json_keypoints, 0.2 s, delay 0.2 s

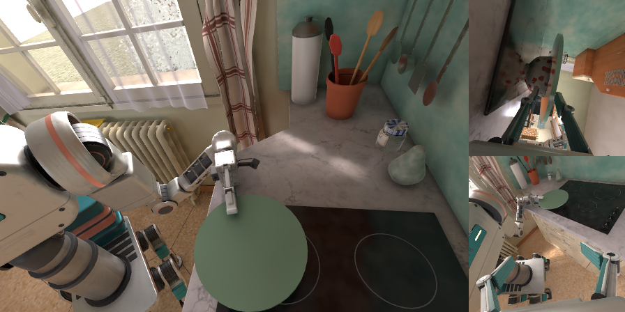R 437 -60 284, -15 74 -66, 99 11 -10, 144. L 366 505 72, 88 -48 3, -2 1 100, 40. Camera 636 416 556, -63 30 -71, 58 80 -17
{"right": {"points": [454.2, -148.0, 363.2, 355.5, -68.2, 292.4, 517.6, -51.0, 275.7]}, "left": {"points": [260.6, 563.0, 69.1, 364.9, 505.4, 102.2, 366.4, 504.7, 42.5]}}

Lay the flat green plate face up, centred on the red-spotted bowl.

{"right": {"points": [453.5, -148.1, 363.7, 354.9, -68.4, 292.8, 517.1, -51.1, 276.2]}, "left": {"points": [187.6, 599.6, 80.5, 291.9, 542.2, 113.8, 293.4, 541.3, 54.1]}}
